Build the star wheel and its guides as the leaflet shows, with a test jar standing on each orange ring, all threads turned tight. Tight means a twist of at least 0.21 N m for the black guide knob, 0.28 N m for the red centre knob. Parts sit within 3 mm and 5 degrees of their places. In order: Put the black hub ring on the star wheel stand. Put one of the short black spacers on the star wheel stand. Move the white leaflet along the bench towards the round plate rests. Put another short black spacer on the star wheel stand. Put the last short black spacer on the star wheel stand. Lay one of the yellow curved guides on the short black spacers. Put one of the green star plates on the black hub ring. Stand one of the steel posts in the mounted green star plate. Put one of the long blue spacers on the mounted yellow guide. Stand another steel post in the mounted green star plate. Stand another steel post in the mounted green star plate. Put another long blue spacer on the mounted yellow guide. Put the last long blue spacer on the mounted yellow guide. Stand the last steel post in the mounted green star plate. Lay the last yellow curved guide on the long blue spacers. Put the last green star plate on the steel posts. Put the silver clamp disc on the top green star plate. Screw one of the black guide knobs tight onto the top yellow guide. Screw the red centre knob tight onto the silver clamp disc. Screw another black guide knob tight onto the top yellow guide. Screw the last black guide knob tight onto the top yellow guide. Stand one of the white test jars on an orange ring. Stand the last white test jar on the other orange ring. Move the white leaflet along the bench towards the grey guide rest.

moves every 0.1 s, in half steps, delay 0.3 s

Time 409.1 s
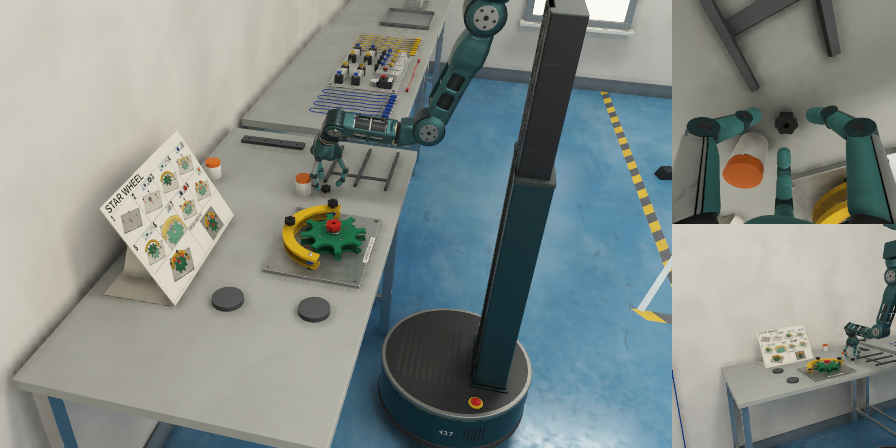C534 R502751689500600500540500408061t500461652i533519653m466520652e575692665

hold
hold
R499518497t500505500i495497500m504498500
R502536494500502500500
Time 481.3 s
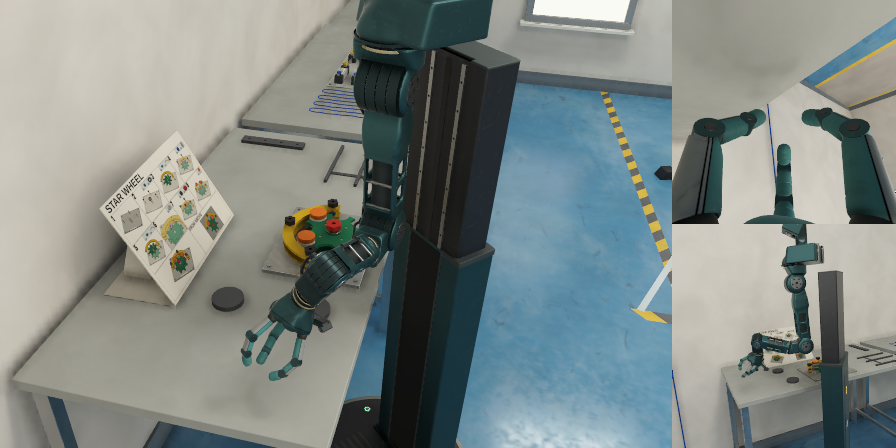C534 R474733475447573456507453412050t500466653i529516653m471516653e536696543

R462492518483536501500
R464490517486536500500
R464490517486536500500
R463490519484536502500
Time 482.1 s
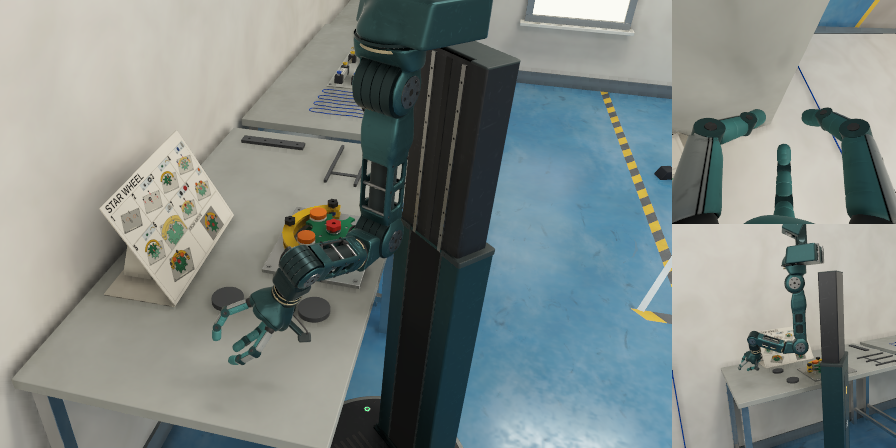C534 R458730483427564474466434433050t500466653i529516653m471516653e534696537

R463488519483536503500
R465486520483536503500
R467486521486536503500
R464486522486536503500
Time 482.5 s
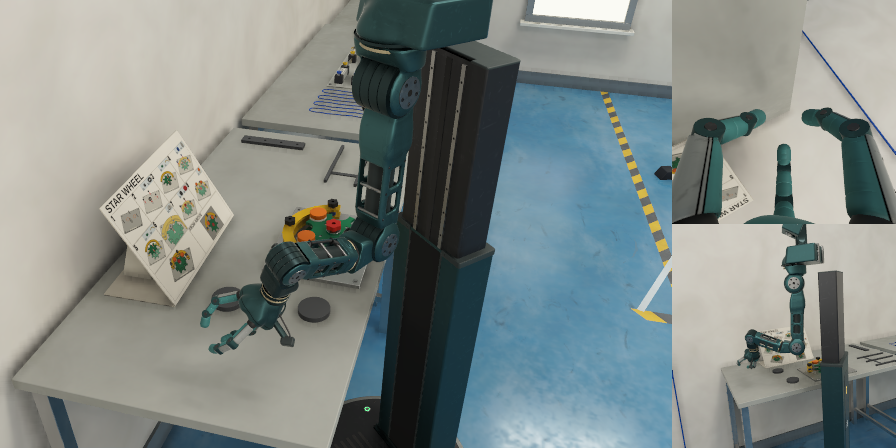C534 R450727488421560488451427452050t500466653i529516653m471516653e531696534

R464486522485536504500
R466484523483536503500
R466484525483536503500
R464482524485536504500
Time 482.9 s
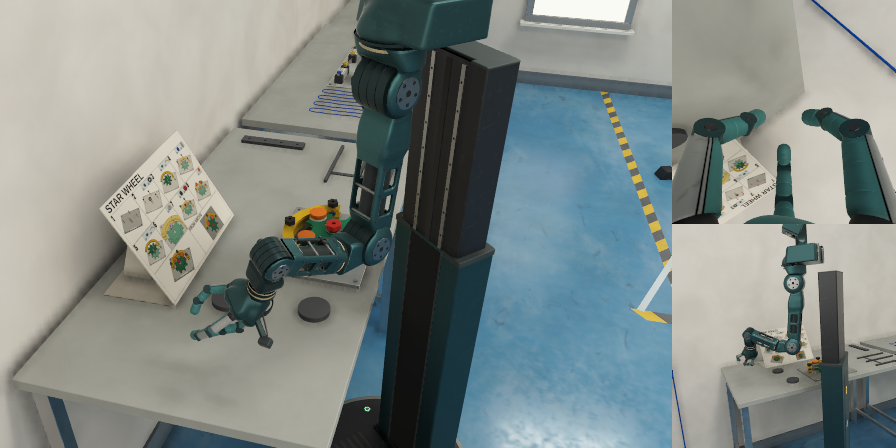C534 R443724493418558502444421475050t500466653i529516653m471516653e527696530

R464484524485536504500
R466482523485534504500
R466482525485534504500
R468482527485536504500
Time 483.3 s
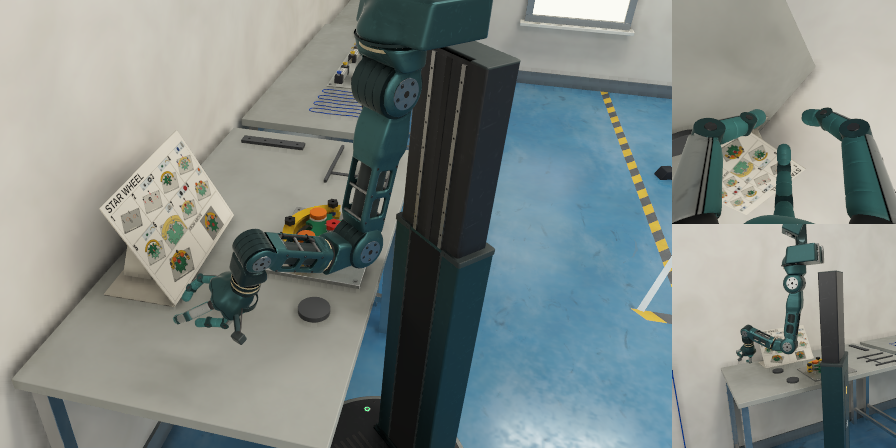C534 R435721498419557517442418499050t500466653i529516653m471516653e522695527

R467480528485536504500
R467480528487536506500
R467480528486536507500
R468480529486536507500
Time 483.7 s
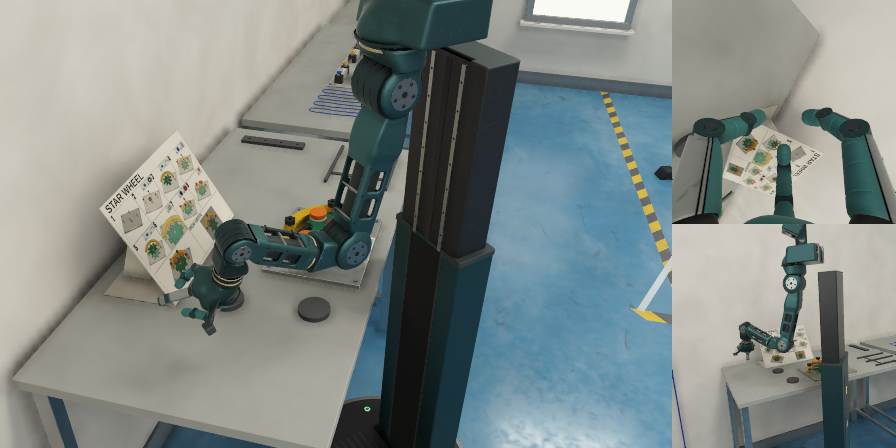C534 R428717504424557531448418523050t500466653i529516653m471516653e515694524

R467478531484536506500
R470480530487534506500
R482486519491520503500
R494494506
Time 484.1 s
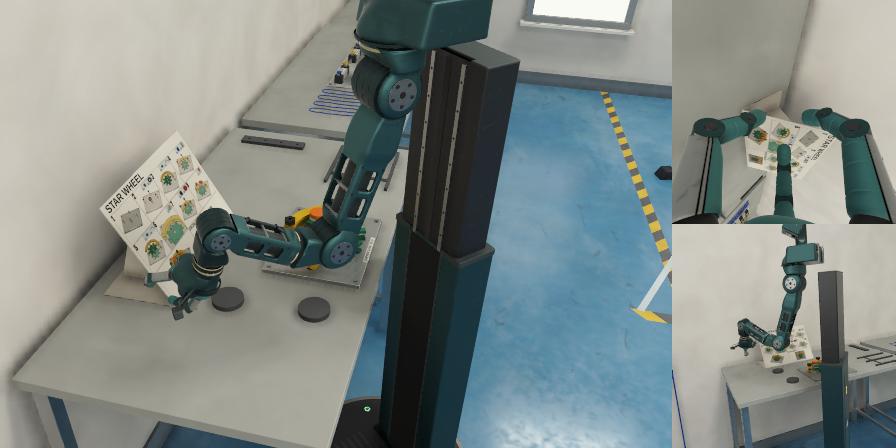C534 R422713511432558545460419544050t500466653i529516653m471516653e508692522

R500500500500500500500
hold
hold
R488490514495514504500
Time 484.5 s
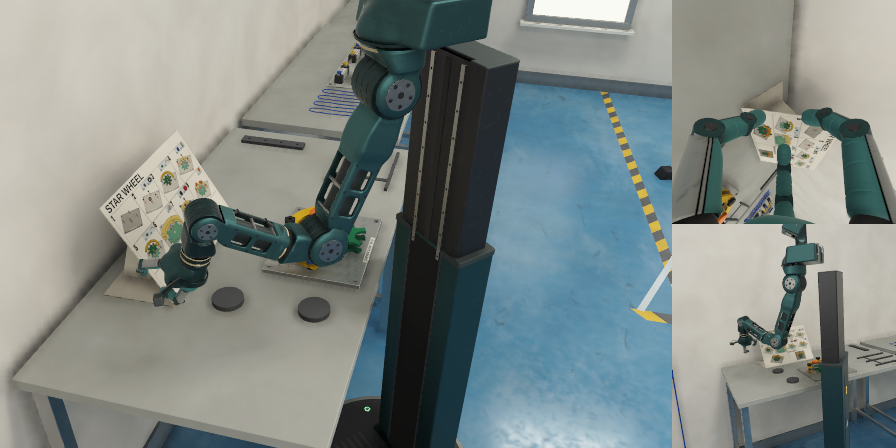C534 R418711514436559549468421553050t500466653i529516653m471516653e504690521

R474482528489530505500
R467476535484536506500
R468476537484536506500
R471476536486536507500
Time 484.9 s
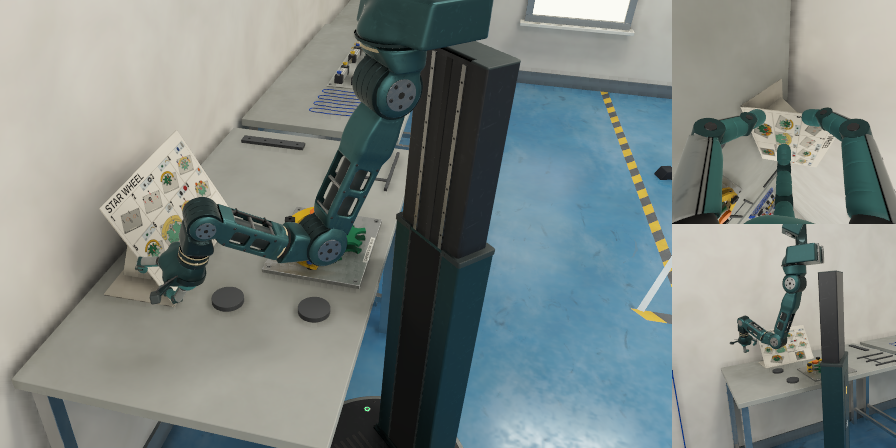C534 R417709516439559552473422556050t500466653i529516653m471516653e503690521

R473476537487536508500
R473476540486536507500
R473476540486536507500
R472476542486536507500
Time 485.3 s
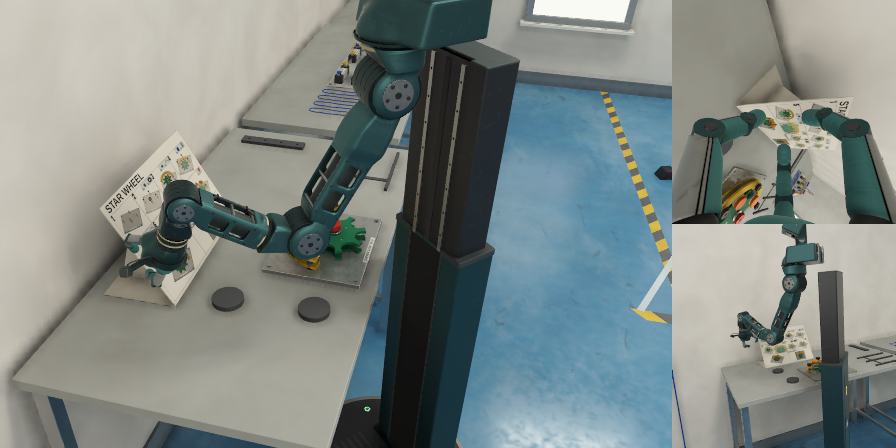C534 R411705524451563560493428569050t500466653i529516653m471516653e494686521

R474476543487536508500
R476474544487536508500
R476474544487536508500
R476474547487536508500
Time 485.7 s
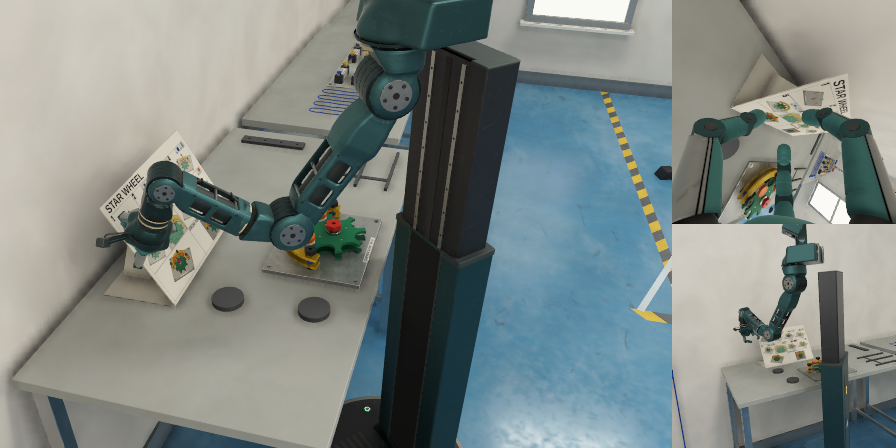C534 R406700533465567565516436575050t500466653i529516653m471516653e486682523

R478476548487536508500
R478476550488534511500
R478476550488534511500
R480476552489536509500
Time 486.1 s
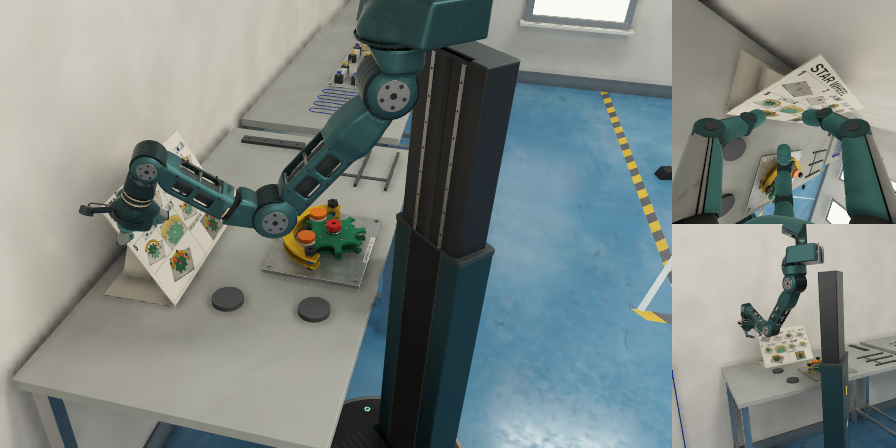C534 R401694542478572566540445573050t500466653i529516653m471516653e478676526

R482476553489536509500
R482476555488536511500
R484478557488536511500
R486480558489536509500
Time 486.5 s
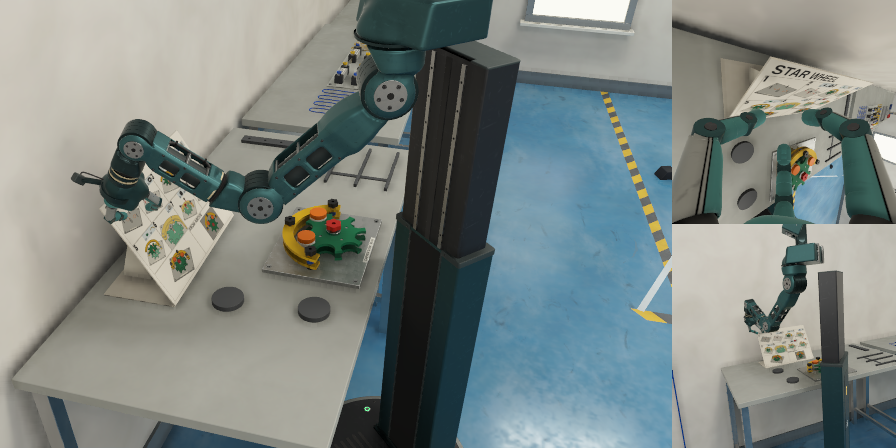C534 R397690553490577564562455564050t500466653i529516653m471516653e472671531

R486482560491536511500
R488484562489536512500
R489486563489536512500
R491488564491536511500
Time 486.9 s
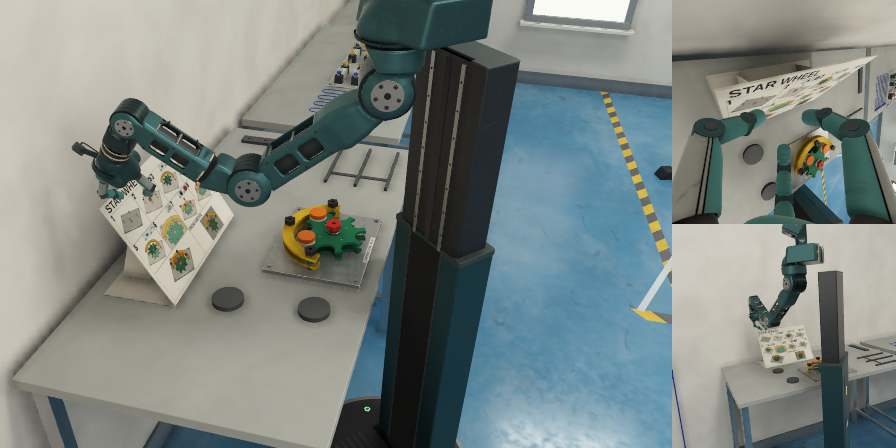C534 R394685565501582558580465549050t500466653i529516653m471516653e466665537

R493492565491536511500
R497498565491536511500
R499504567492536512500
R497510565492536512500
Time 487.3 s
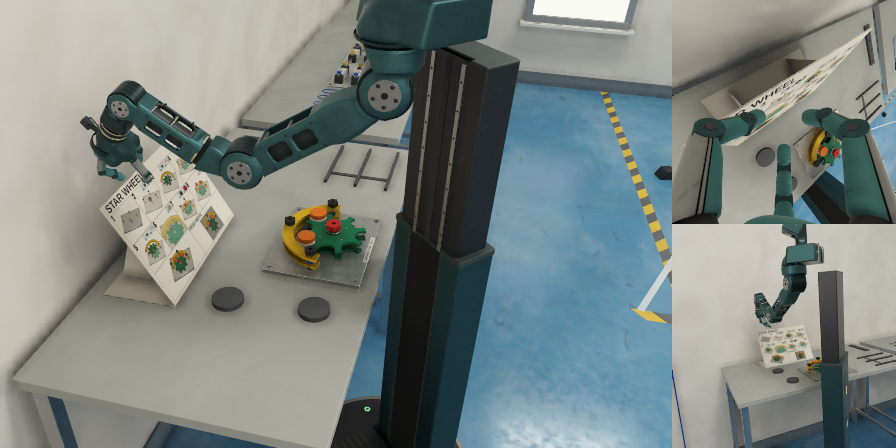C534 R392683578509586550593474528050t500466653i529516653m471516653e462659545

R495514564492534512500
R492516562492534512500
R493518558492532512500
R492516548493526510500
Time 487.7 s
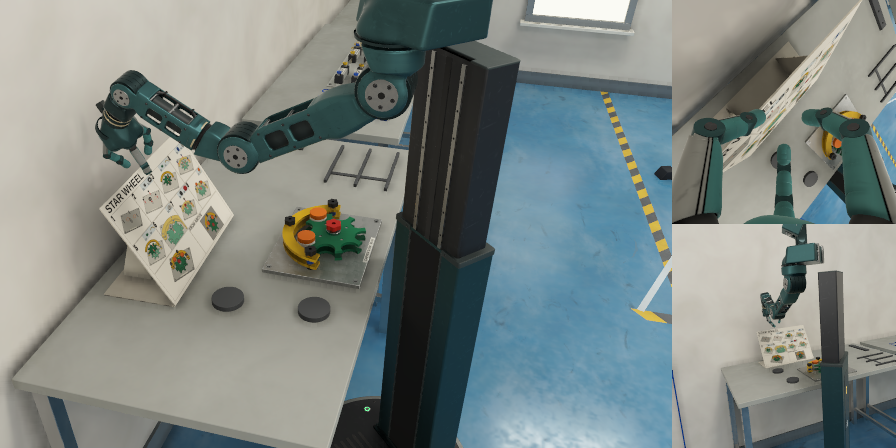C534 R391684592514590541598483503050t500466653i529516653m471516653e461654553

R496512535494518508500
R498506518497510505500
hold
hold
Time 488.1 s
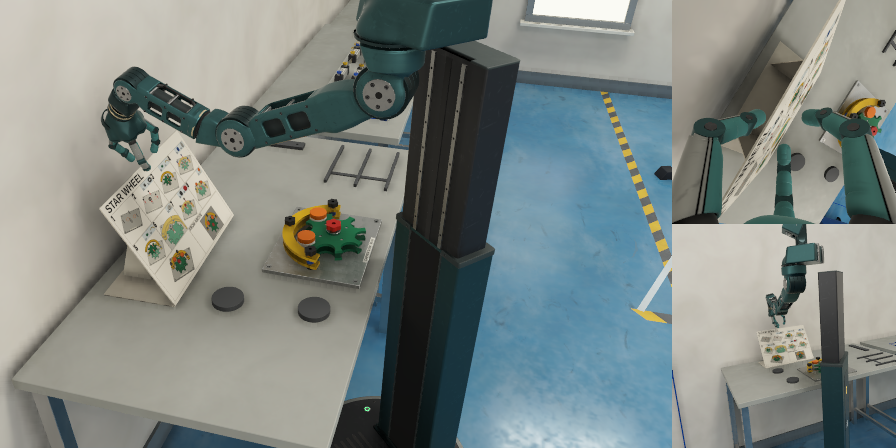C534 R390688603516593533598490483050t500466653i529516653m471516653e459648560

R499514497t500503500i497498500m503498500
R499530497t500505500i495497500m505497500
R500538500t500505500
R500536500t500502499i498499499m502499499
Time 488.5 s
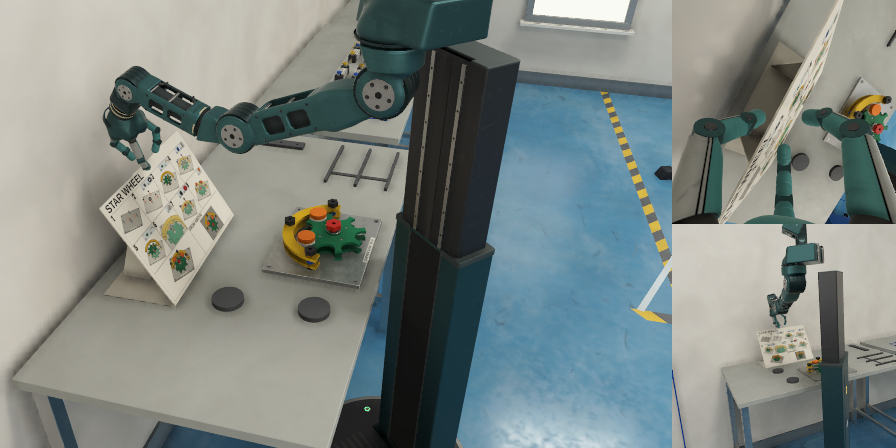C534 R390689604515594532598491480050t500467653i529516653m471516653e459647561

R502534501t500505498i493496497m507496497
R503532499t500502500i499499500m501499500
R501520498t500503500i496497499m504497499
Rt500507498i491495497m509495497
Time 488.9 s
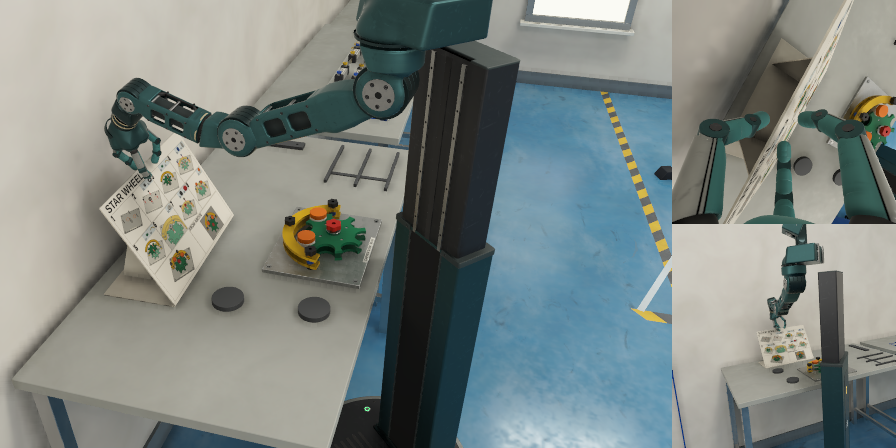C534 R390696604515594532598491480039t500472652i524514652m476514652e460649561

Rt500500501i501501501m498501501
R499500502
Rm493504503
Rt500502500i499499501m501500501
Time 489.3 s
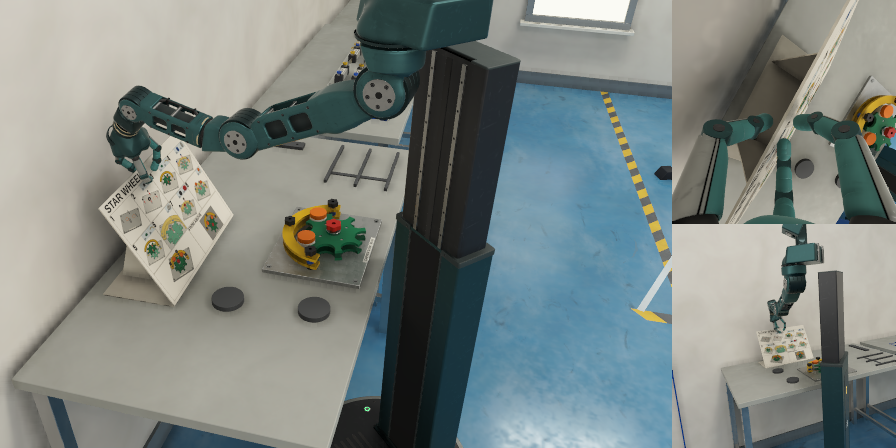C534 R390700604515594532598491480024t500478651i517510650m483510650e461650561

Rt500506500i496498500m504498500
Ri495497500m505497500
Rt500505500i495497500m505497500
Rt500505500i496497500m505497500
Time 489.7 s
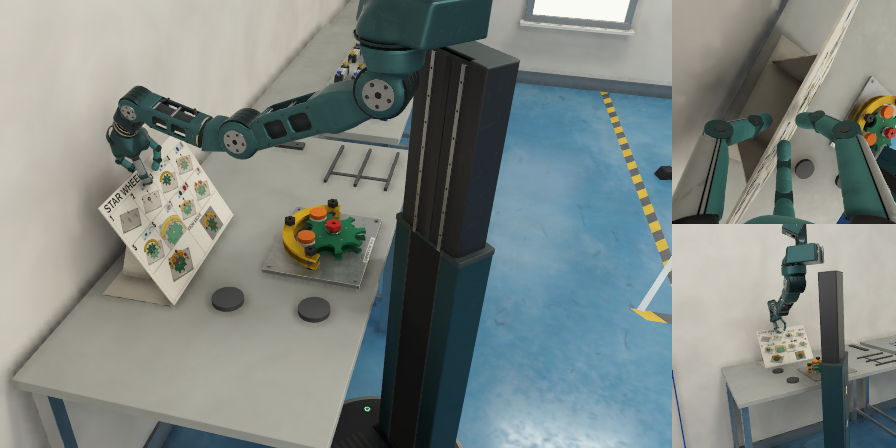C534 R390700604515594532598491481032t500476653i521512653m478513653e461650561

Rt500505500i495497500m506497499
Rt500505500i495497500m506497499
Rt500505500i495497500m506497499
Rt500503500i495497500m505497500
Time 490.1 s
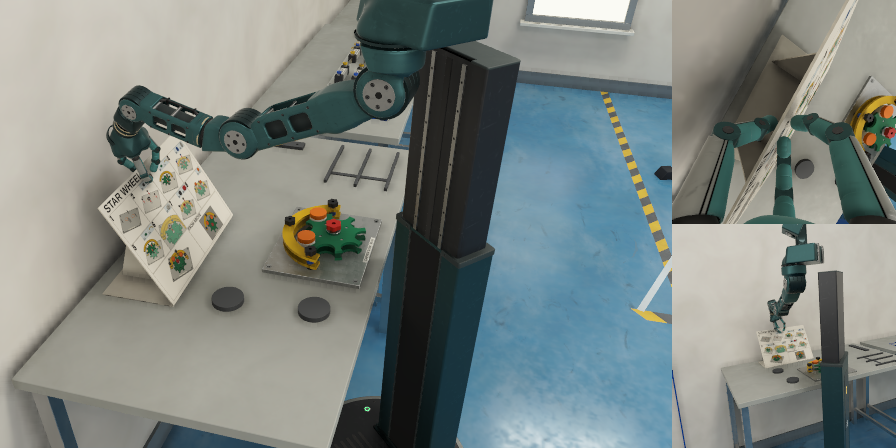C534 R390700604515594532598491481019t500483653i515509653m483510653e461650561

Rt500500499i495497499m506497499
Ri495497500m506496499
Ri495497500m507496499
Rm506496499
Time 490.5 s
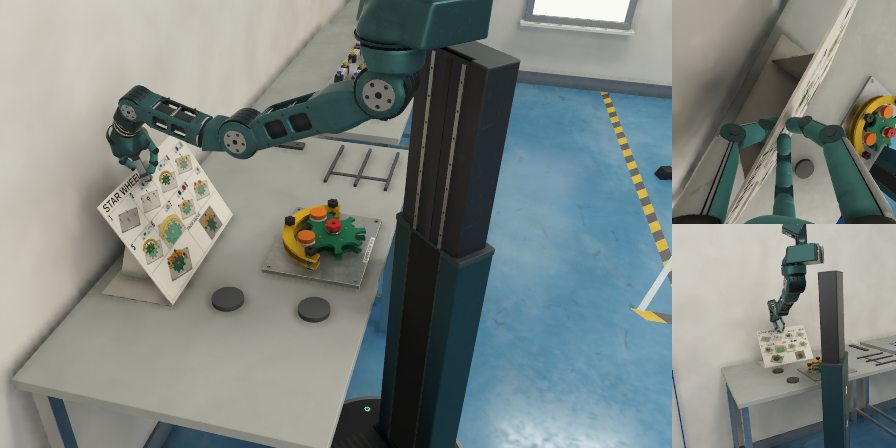C534 R390699604515594532598491481011t500486654i509505653m486508654e461650561

Rm507496499
Rt500508497i492495495m509495494
Rt500514493i484491488m517490488
Rt500519490i479488483m523487482
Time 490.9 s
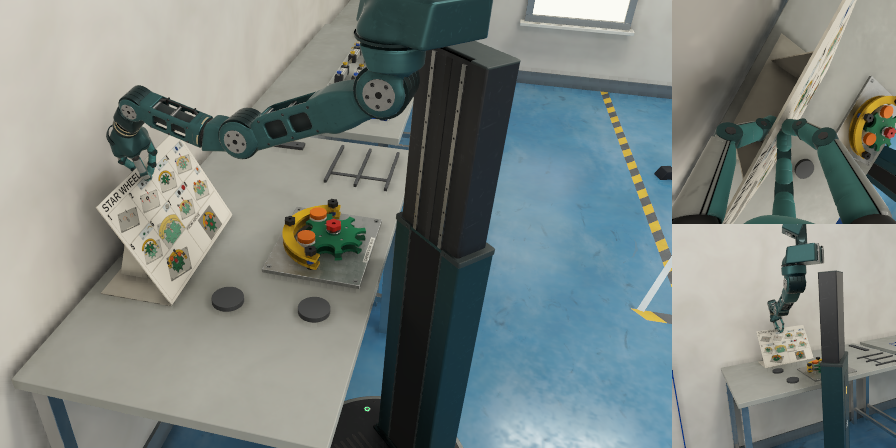C534 R390700604515594532598491481005t500484653i505503653m491505654e461650561

hold
Rt500519490i479488484
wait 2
R517492497
R533484493
R542480492
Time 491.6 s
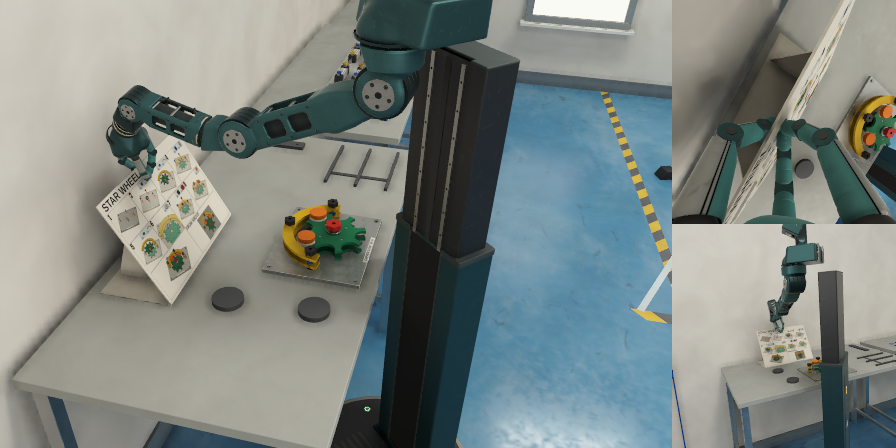C534 R390699604515594532598491480002t500485653i504502652m493504652e460649561

R544480491
R544480491
R543480493t500517491
R542480492
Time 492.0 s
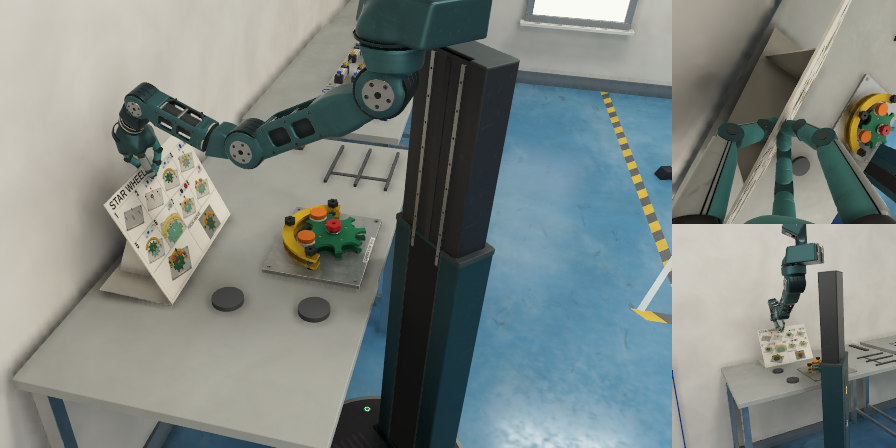C534 R395697603515594532598491480001t500486652i504502652m493504652e464657560

R539476492
R536470493
R531464494
R522460496
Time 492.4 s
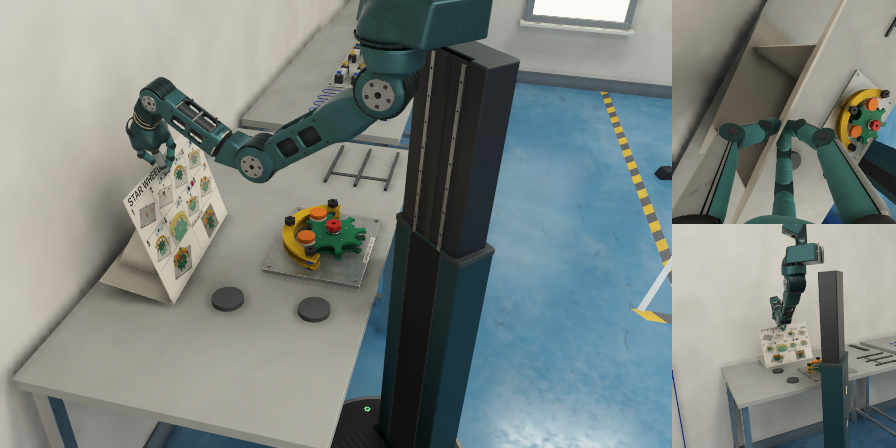C534 R404693601515594532598491480000t500488652i504502652m493504652e470664559

R514460497
R507472497
hold
R500498500
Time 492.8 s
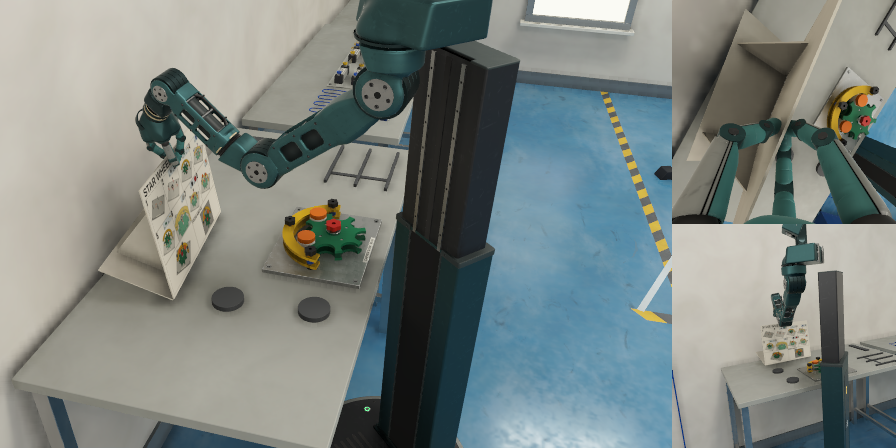C534 R411686600515594532598491481000t500488652i504502652m493504652e471666559

hold
hold
hold
hold
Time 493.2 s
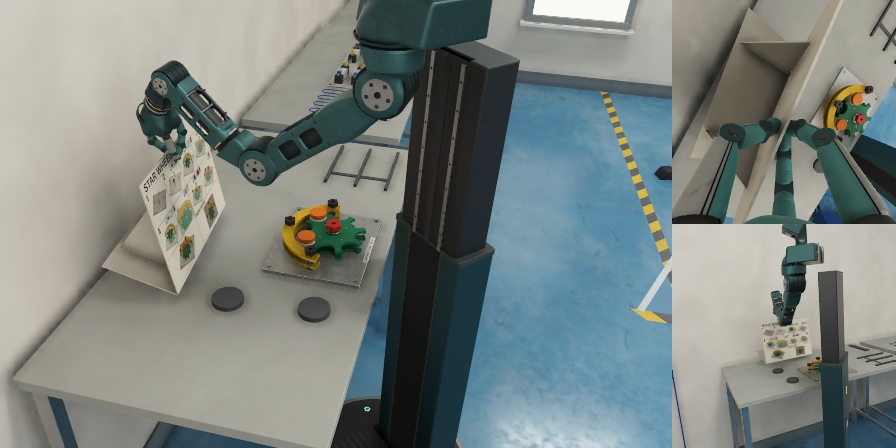C534 R411683600515594532598491481000t500488652i504502652m493504652e471665559

hold
hold
hold
R503498499
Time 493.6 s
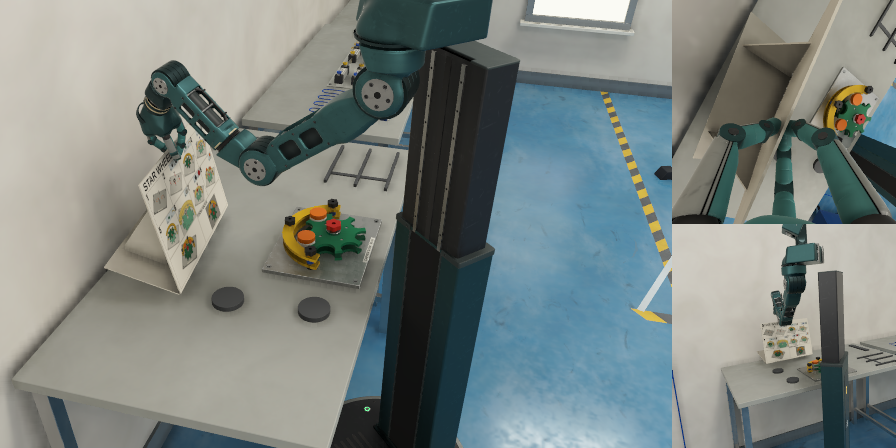C534 R411683600515594532598491481000t500488652i504502652m493504652e471665559

hold
hold
hold
R500498500
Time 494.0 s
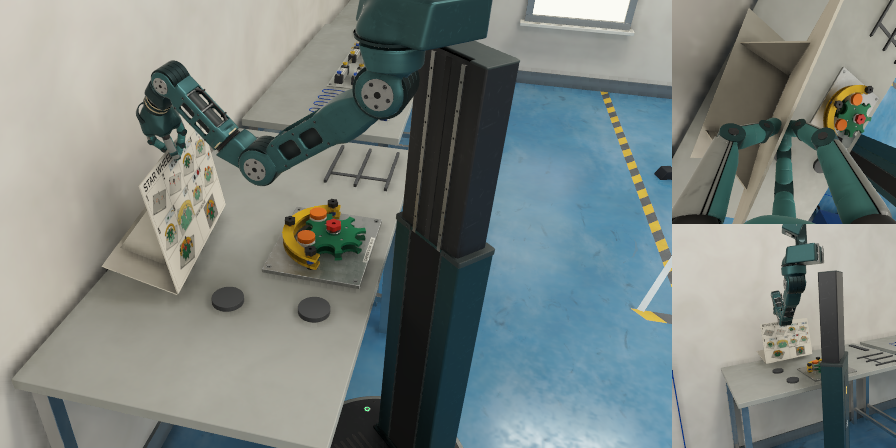C534 R411683600515594532598491481000t500488652i504502652m493504652e471665559

B496500489
B489500472
R504496505 B483501453
B480501446
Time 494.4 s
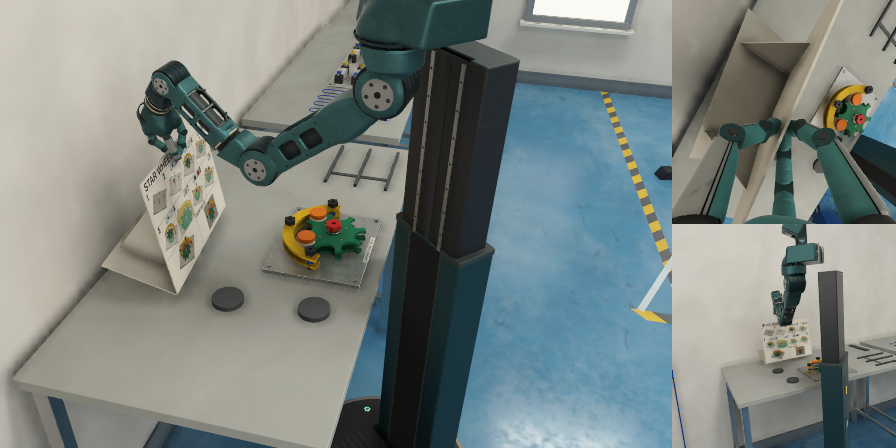C534 R412683600515594532598491481000t500488652i504502652m493504652e471665559

R509496508501502503500 B482501450
B487500466
B495500484
B503500491
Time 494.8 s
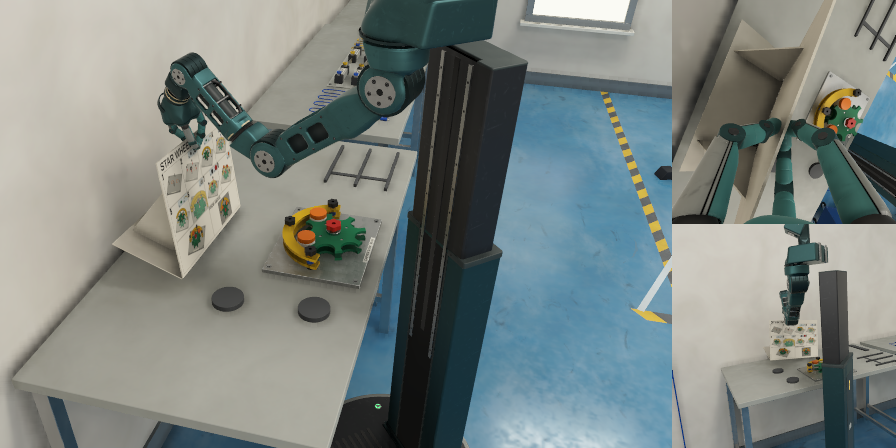C534 R423683619519594530595491470000t500488652i504502652m493504652e478665571

R489498488501498498500 B510500483
R493500496 B515500467
R499500504 B520499453
Rm521488485 B525499442
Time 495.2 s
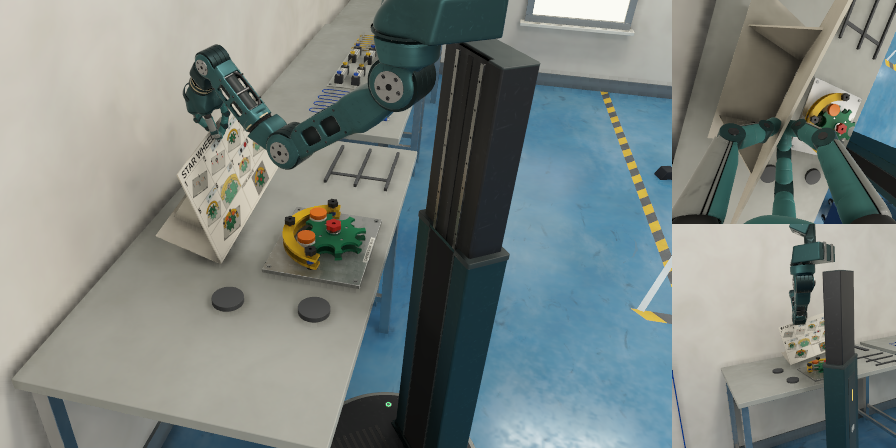C534 R432683629520594529592492462000t500488652i504502652m493504652e483666577

R504498505 B530498434
R500498500500502500500 B533498428
B534498423
B535498423
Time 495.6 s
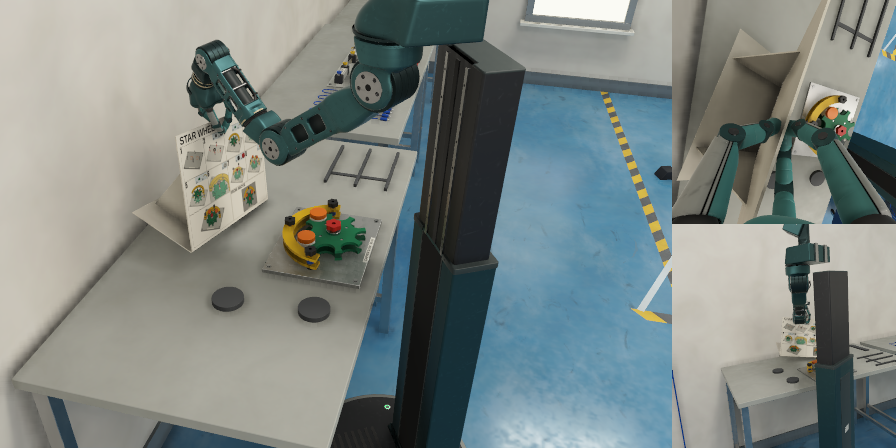C534 R435683641524594526587491452000t500488652i504502652m493504652e479665584

B535497422
B533498425
B530498432
B527498441
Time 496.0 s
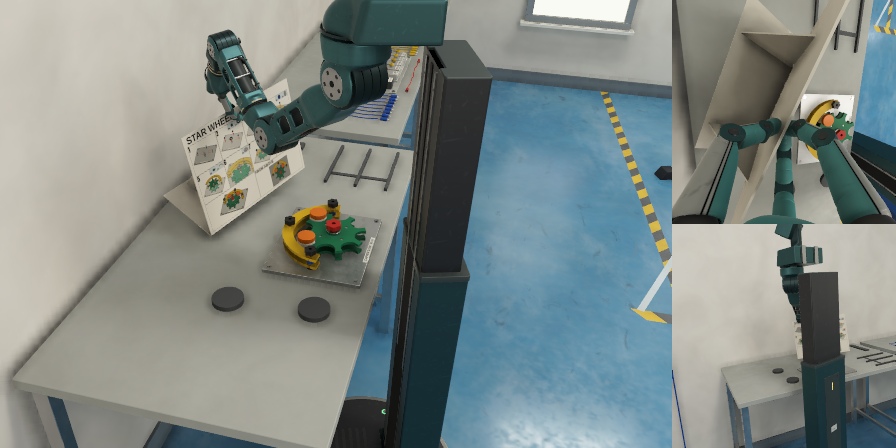C534 R444683661529593520574491433000t500488652i504502652m493504652e474665596

B523499449
R499498497 B517499462
B511499475
B505499488
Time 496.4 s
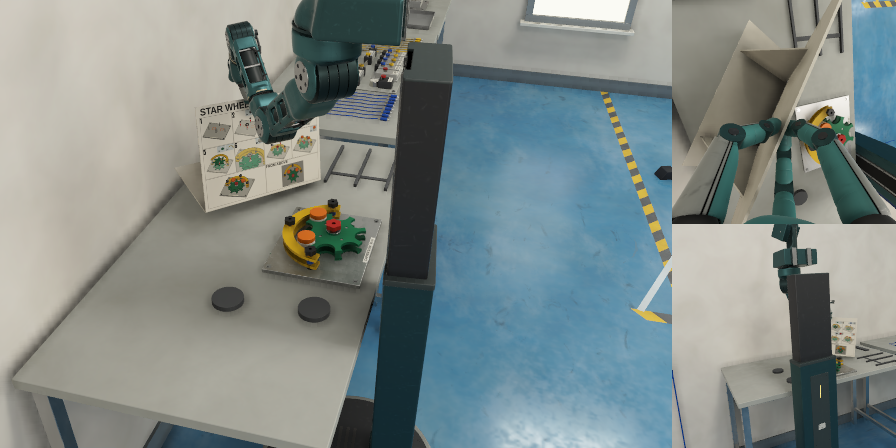C534 R456683679533594514559491420000t500488652i504502652m493504652e473665608

R501496496
R501496496502498501500
hold
R501498498500500500500
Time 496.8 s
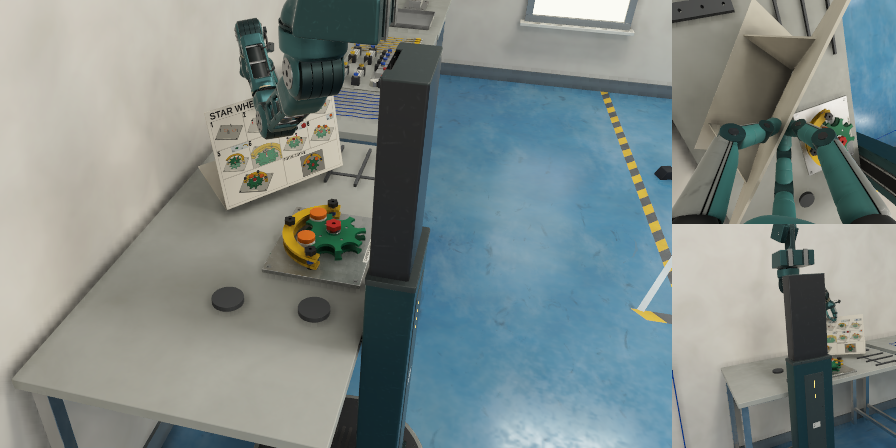C534 R462683685534594511552491415000t500488652i504502652m493504652e473665613

hold
R499498502
hold
hold
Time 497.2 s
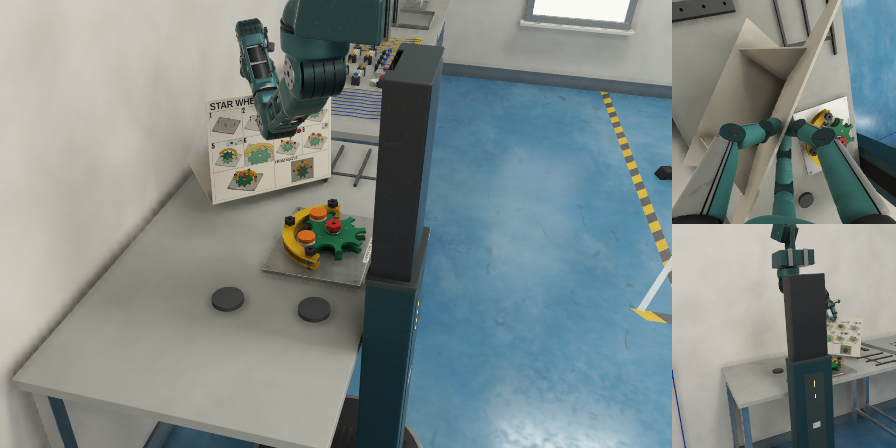C534 R462683684533594512553492416000t500488652i504502652m493504652e473666613

hold
hold
R499496504499492502500 B500500500
R501496513497482501500
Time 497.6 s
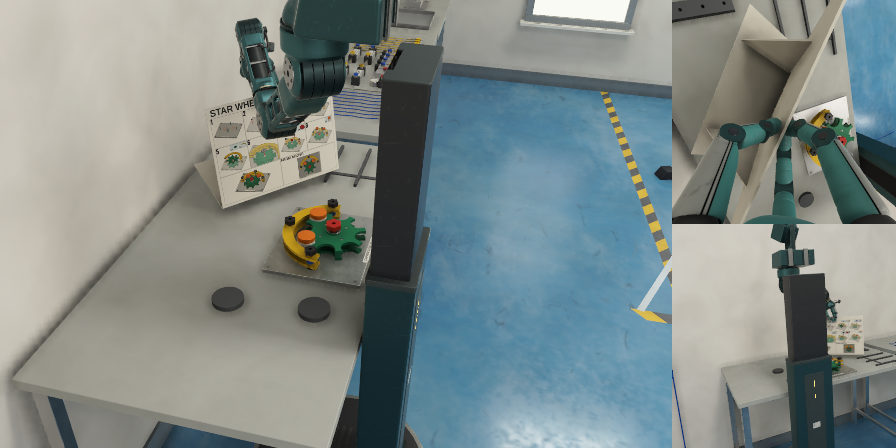C534 R462683685533594511553491415000t500488652i504502652m493504652e473665613

R501494520497474501500
R502494523498468503500
R502494526498464503500
R502494526498462503500
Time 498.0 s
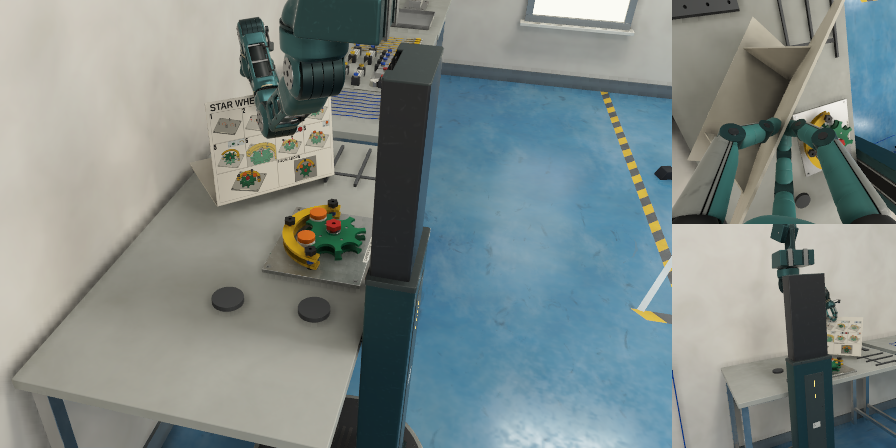C534 R462683686532594512558491419000t500488652i504502652m493504652e474665614

R503496524499462502500
R503496524500462500500
R503498524502462501500
R502498523503464502500
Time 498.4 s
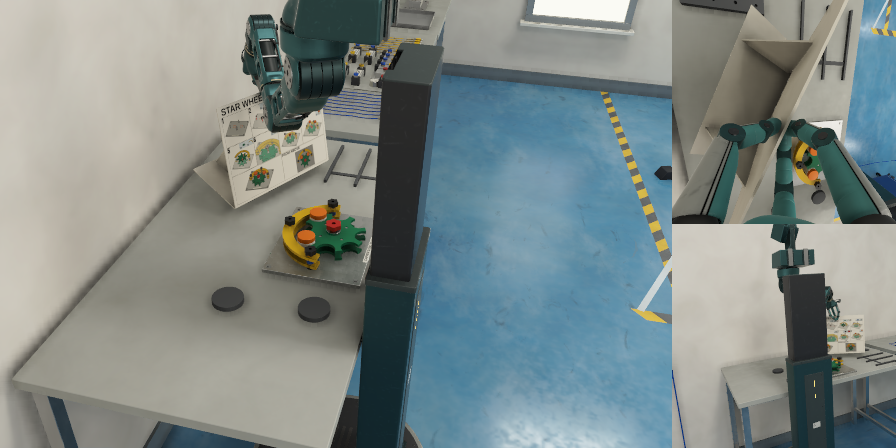C534 R462682691527595518576490436000t500488652i504502652m493504652e477662617

R504500522503466502500
R504498519504466501500
R503498517504472501500
R501498510503480499500
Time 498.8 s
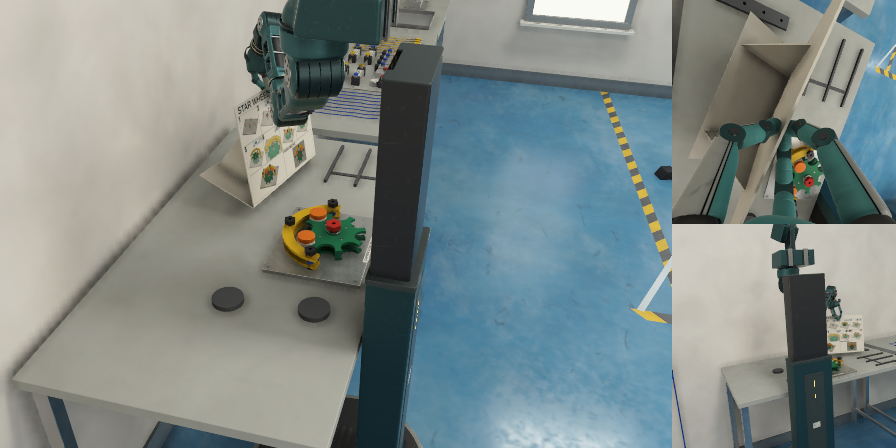C534 R463682697521594525591491459000t500488652i504502652m493504652e481660620

R499498504502490501500
R500498500
R501498498500500500500
hold
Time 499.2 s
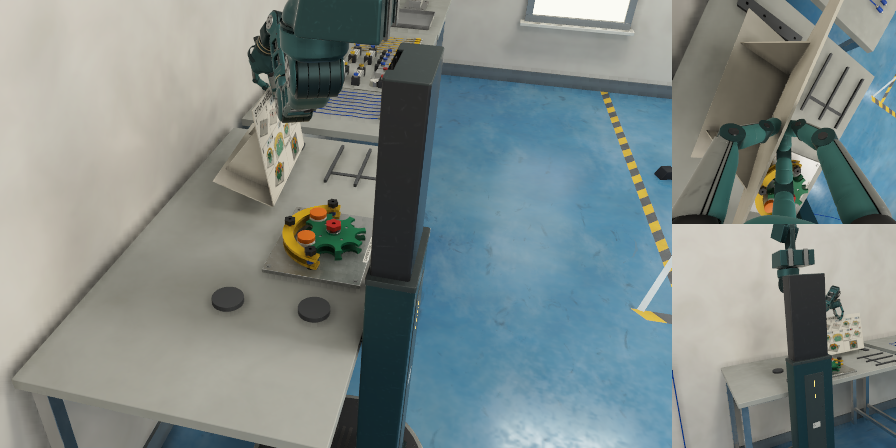C534 R463682701515594531597492478000t500488652i504502652m493504652e483658622

R500500500
R498510499
R499520497
R501528498
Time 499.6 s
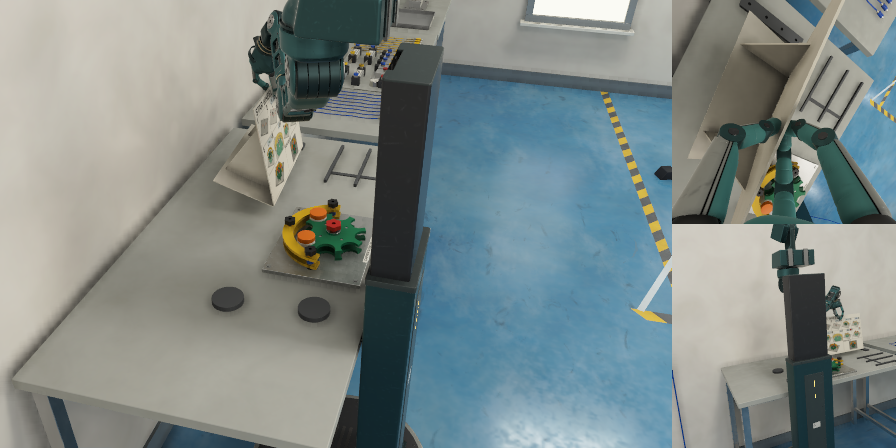C534 R463682701515594532597492479000t500488652i504502652m493504652e484658622

R501526498
R501520498
R501514498
R501512498
